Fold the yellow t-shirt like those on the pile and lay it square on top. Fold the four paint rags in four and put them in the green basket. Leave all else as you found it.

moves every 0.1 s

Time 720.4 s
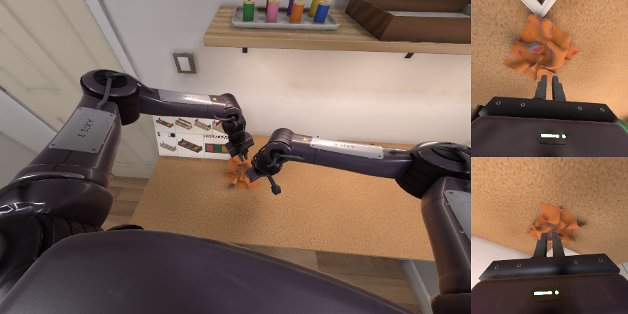C553 R528647339494594534414512451010e597559289 L516647359523597499585481548010e440547329

R501499499500499500500 L500499498500499500500
R501499499499497500503 L498499497500498501503
R502500498499495499500 L496499496500496501500
R503501498499493499505 L494500495499495501505
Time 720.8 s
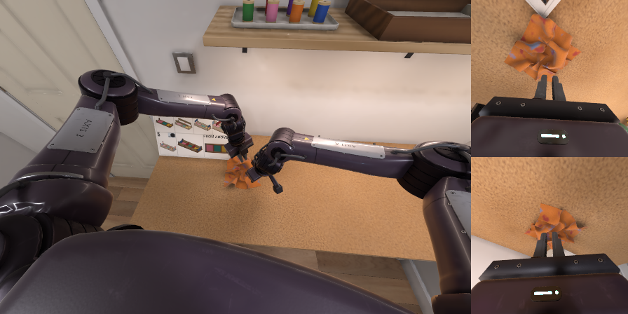C553 R528648339493594532417512446010e598559288 L515647358522598499583482552010e439547328

R503501499498490499500 L492501494499493502500
R504502499496488498505 L491501493499491503508
R505503499496486498500 L490502492499489504500
R505504499496484498503 L488503491499488504512
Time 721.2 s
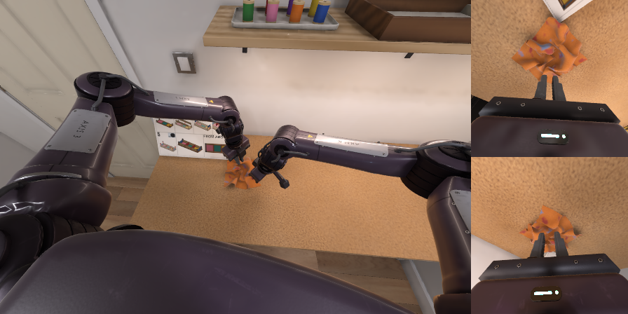C553 R530649339490596525429511430022e599558288 L511648356517599500576487564014e437548328

R505505499496484498500 L489504491499488504500
R504506499496484498504 L489505491498487504504
R504506499496484498500 L489505491498487503500
R504506499496484498503e492496505 L489506492499488503504
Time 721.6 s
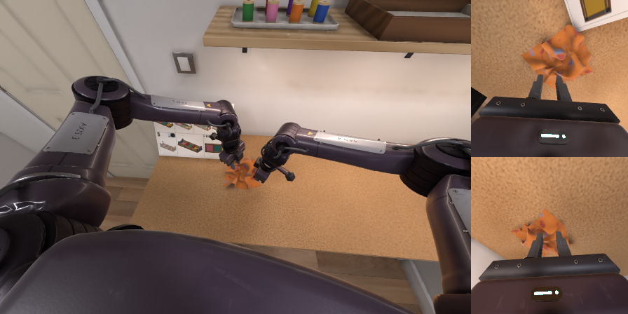C553 R532652339487598516449508414029e598557289 L505651352512599501562492578030e435550327

R504507500496484497500e490494506 L489506492499488504500
R503508500497484497503 L490507492499487503500
R503509500497484497500 L491508492499487503500
R503509502498483496500 L490509492499488503505
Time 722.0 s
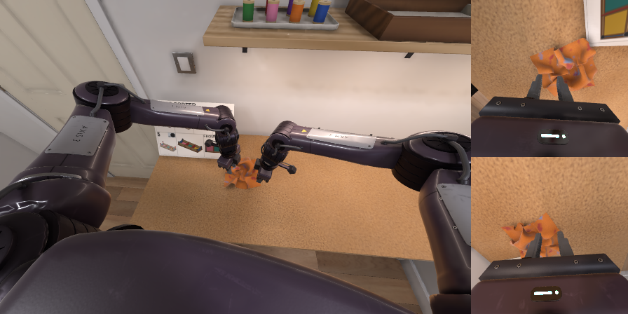C553 R533656340489599508473505404032e593555291 L501655349507600501546496589034e434552327

R503511503499483495500 L491511492500488502500
R503512504499484496505 L491513492500487502500
R503513504499484496500 L491515492499487502500e503509500
R503513505499484496500 L492516493500487502505e503508500
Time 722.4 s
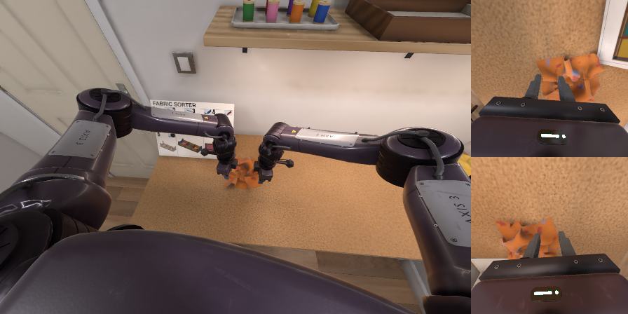C553 R534662342494600504499504400037e586556294 L497661346503600501527498596039e433556326

R502513505499486496500 L493515493500488502500
R502512504499487497503 L494513494500490502500
R501510503499489497500 L495511495500492501500
R501508502500492498500 L496509495500494501500
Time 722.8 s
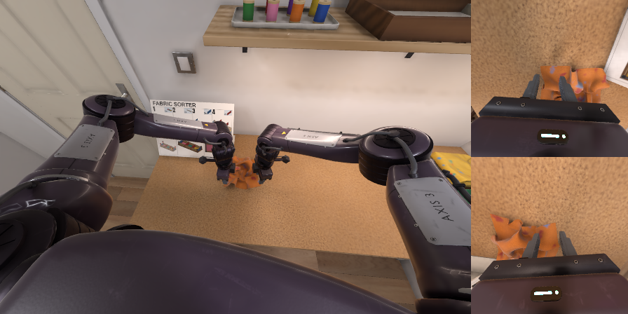C553 R535667344499600501518501402040e579557296 L494667344501600501513499599039e432559326

R501506501500495499500 L497506497500495501500
R501503500500497499500 L499503498
L500500499500499500500
R501499499
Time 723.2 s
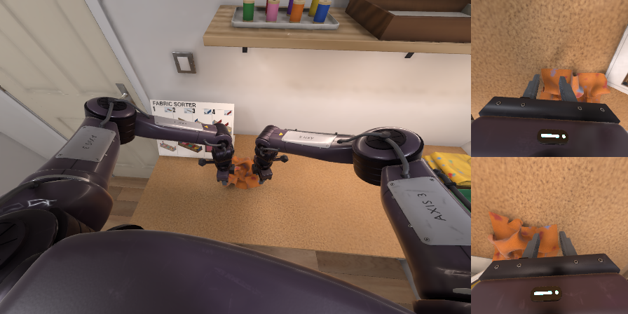C553 R535669345500600501522501402040e577558297 L494668344500600501509499600039e432560326

hold
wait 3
R501499498
R502499498
hold
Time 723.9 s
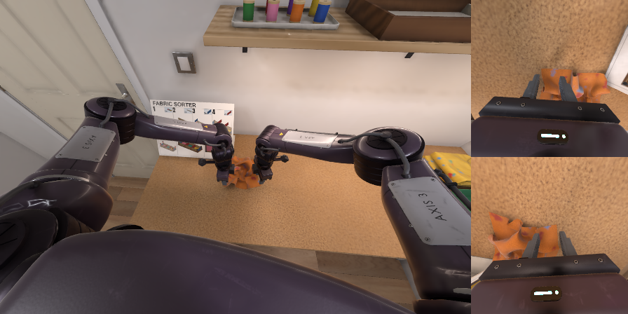C553 R535668345500600501522501402040e577558297 L494668344500600501509499600039e432560326

hold
hold
R500500498 L501501498
R500502498 L501502498
R500504498 L500503499
